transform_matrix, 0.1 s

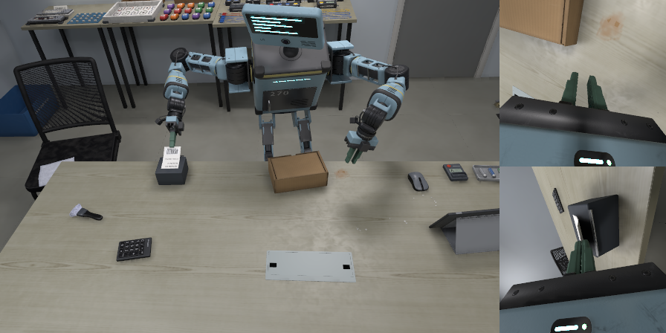R 373 -571 115, 88 -10 -47, -47 5 -88, 0. L 627 174 160, 1 -30 -95, -6 95 -30, 18. Base. Camera 1760 -235 1169, -75 0 -66, 6 100 -6
right matrix: -0.105 -0.470 0.877 0.373 -0.994 0.046 -0.095 -0.571 0.005 -0.882 -0.472 0.115; gripper: 0.000
left matrix: -0.998 -0.060 0.011 0.627 -0.060 0.951 -0.304 0.174 0.008 -0.304 -0.953 0.160; gripper: 0.018
base: 0.000 0.000 0.000

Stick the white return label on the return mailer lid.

right matrix: -0.105 -0.470 0.877 0.379 -0.994 0.045 -0.095 -0.571 0.005 -0.882 -0.472 0.139
left matrix: -0.998 -0.060 0.010 0.628 -0.061 0.951 -0.304 0.174 0.009 -0.304 -0.952 0.160
